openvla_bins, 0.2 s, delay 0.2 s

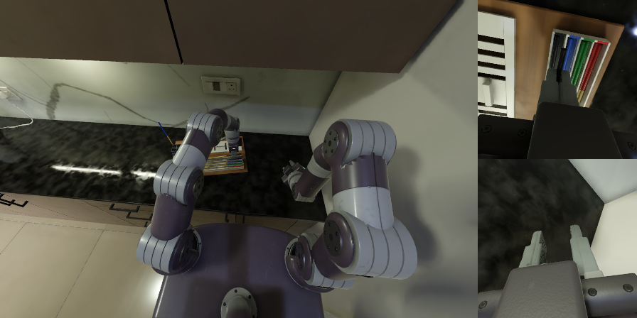R 234 36 742, 8 -32 94, 62 -73 -30, 34. L -27 -29 895, 3 57 82, 10 81 -57, 5. Base. Head 5 54. Camera 947, 0 -59 -81

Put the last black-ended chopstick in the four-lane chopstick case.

128 128 128 128 128 128 91 128 133 135 127 128 128 40 128 128 128 128 128
